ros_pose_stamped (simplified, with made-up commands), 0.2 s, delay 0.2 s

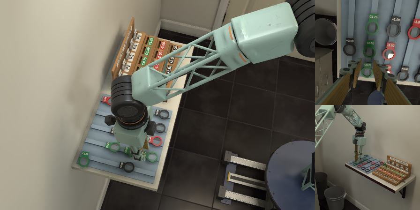R 876 324 43, -14 0 -99, -4 -100 0, 34. Base. Camera 784 750 1146, 7 -48 -87, -97 -24 6
pose: {position: {x: 0.8763, y: 0.3239, z: 0.0433}, orientation: {x: -0.997, y: 0.019, z: 0.069, w: 0.000}}
gripper: {position: 0.0338}
base: {forward: 0.0000, left: 0.0000, turn_left: 0.000}

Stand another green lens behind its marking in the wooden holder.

pose: {position: {x: 0.8739, y: 0.3218, z: 0.0272}, orientation: {x: -0.998, y: 0.007, z: 0.069, w: 0.000}}
